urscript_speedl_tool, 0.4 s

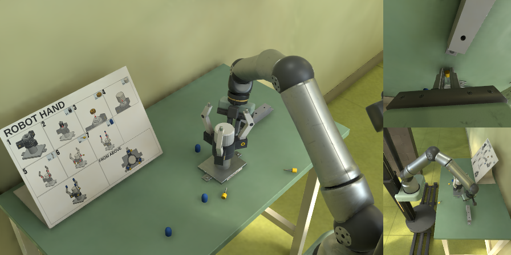R 136 1057 1183, -12 95 -30, 93 -1 -37, 12. Base. Camera 1073, 0 65 76, 100 0 0

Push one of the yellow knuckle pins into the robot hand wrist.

speedl(in_tool([-0.059, -0.001, -0.117, 0.11, 0.02, 0.30]), a=5)
rq_move(254)
set_base([0.000, 0.000, 0.000])
